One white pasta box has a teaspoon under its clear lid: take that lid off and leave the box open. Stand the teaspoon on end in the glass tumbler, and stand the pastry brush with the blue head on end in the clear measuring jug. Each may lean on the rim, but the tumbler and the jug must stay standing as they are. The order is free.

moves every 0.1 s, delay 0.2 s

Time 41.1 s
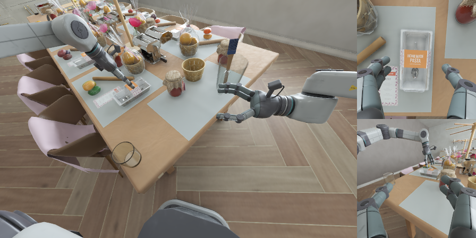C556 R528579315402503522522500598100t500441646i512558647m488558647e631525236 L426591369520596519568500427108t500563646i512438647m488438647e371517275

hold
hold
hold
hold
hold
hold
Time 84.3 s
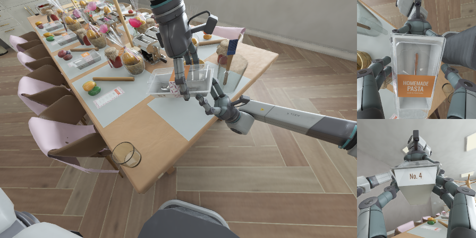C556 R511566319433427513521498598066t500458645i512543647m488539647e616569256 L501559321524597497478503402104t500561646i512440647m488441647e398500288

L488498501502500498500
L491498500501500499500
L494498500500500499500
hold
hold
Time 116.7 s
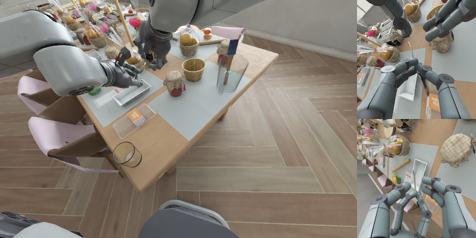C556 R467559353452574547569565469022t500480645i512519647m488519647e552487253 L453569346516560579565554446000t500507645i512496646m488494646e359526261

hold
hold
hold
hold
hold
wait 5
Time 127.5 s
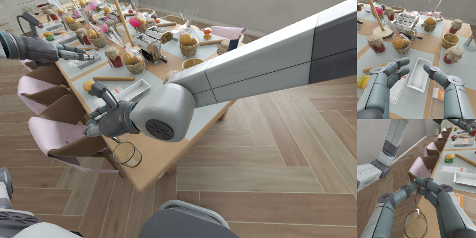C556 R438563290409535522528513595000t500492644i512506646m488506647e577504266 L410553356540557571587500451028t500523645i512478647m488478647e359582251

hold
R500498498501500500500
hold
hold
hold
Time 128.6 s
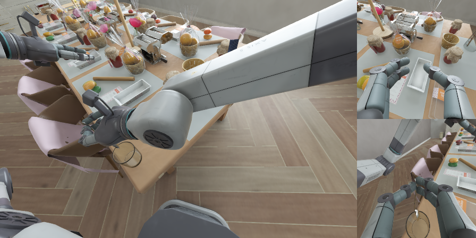C556 R437563287408534521525509596000t500492644i512506646m488505646e576504266 L410553356540557571587500451028t500523645i512478647m488478647e359582251

R504511496501500502500
R506518494501500503500e499511507
R507521493501500503500e499513508
R507523494501501503500e497512508
R507524494501501503500e497514509
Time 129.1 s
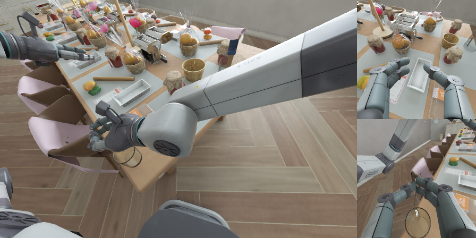C556 R439571286407531521525509597000t500492644i512506646m488505646e576506268 L410553356540557571587500451028t500523645i512478647m488478647e359582251

R507522494501500503500e498515509
R506520494e499516509
R504516496500500502500e498515508
R502514498e497512507
R501512498e497511506
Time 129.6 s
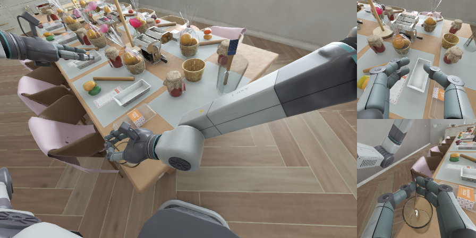C556 R442582284406527522525508597000t500492644i512506646m488505646e574511271 L410553356540557571587500451028t500523645i512478647m488478647e359583251

R501507499i500493496m500492496
R500504498
R500502498
hold
hold
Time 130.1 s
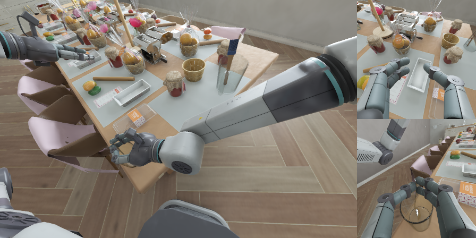C556 R442587284406526522525509596000t500492644i512506646m488505646e572514273 L410553356540557571587500451028t500523645i512478647m488478647e359582251

Rt500505498i500496498m500495497
Rt500501500i500499500m500499500
Rt500499500i500501500m500501500
Rt500498500i500501500m500501500
Rt500498500i500502500m500502500
Rt500498500i500503500m500502500
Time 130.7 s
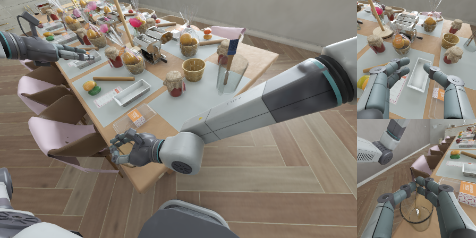C556 R442587284406526522525509596000t500491645i512507646m488507646e572514273 L410553356540557571587500451028t500523645i512478647m488478647e359582251

Rt500493500i500508500m500508500
Rt500487500i500513500m500513500
Rt500483500i500517500m500518500
Rt500482501i500518501m500519501
Rm500513500
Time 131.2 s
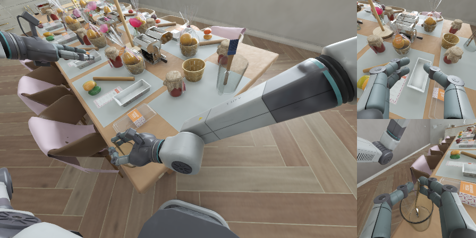C556 R442587284406526522525509596013t500483645i512514646m488514646e572514273 L410553356540557571587500451028t500523645i512478647m488478647e359582251

Rt500494500i500508500
Rt500498500m500503500
hold
hold
hold
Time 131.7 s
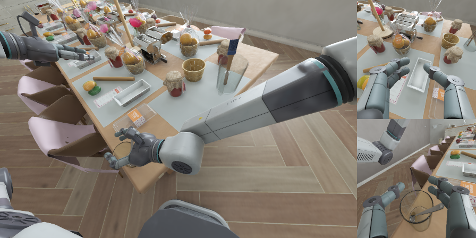C556 R442587284406526522525509596049t500466645i512532647m488532646e572514273 L410553356540557571587500451028t500523645i512478647m488478647e359582251

hold
hold
R501498498
R504496498
R508492497
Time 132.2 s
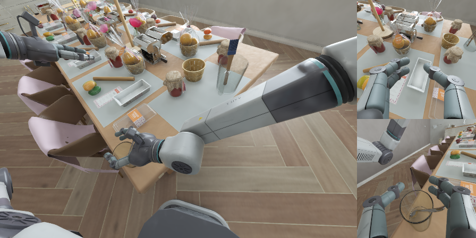C556 R442587284406526522525509596050t500466646i512533646m488533647e572514273 L410553356540557571587500451028t500523645i512478647m488478647e359582251

R513487496
R518483495
R523479493
R527476492
R529474492
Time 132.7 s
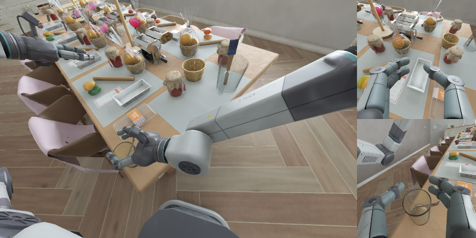C556 R448582283406526522525509596050t500466646i512533646m488533647e579511270 L410553356540557571587500451028t500523645i512478647m488478647e359582251

R528476492
R524478493
R520481494
R514487495
R508492496
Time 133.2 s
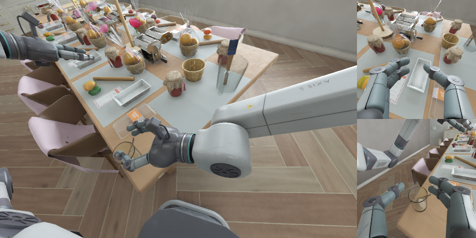C556 R462570279406526522525509596050t500466646i512533646m488533647e598508260 L410553356540557571587500451028t500523645i512478647m488478647e359583251

R504495498
hold
R500499498
hold
hold
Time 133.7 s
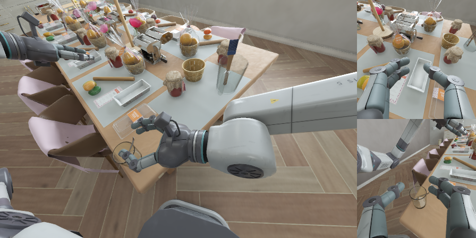C556 R466567279406526522525509596050t500466646i512533646m488533647e605510256 L410553356540557571587500451028t500523645i512478647m488478647e359583251

hold
hold
hold
hold
hold
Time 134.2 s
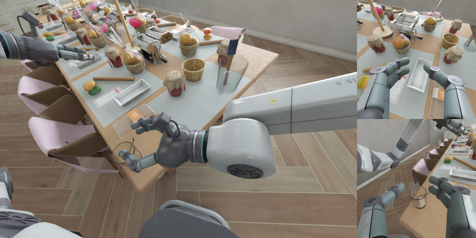C556 R466567278406526522525509596050t500466646i512533646m488533647e605510257 L410553356540557571587500451028t500523645i512478647m488478647e359583251

hold
hold
hold
hold
hold
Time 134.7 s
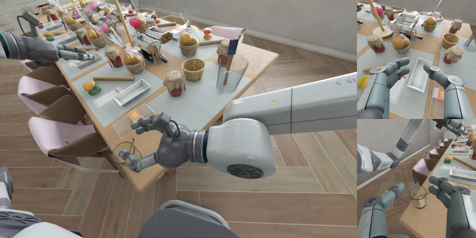C556 R466567278406526522525509596050t500466646i512533646m488533647e605510257 L410553356540557571587500451028t500523645i512478647m488478647e359583251

done
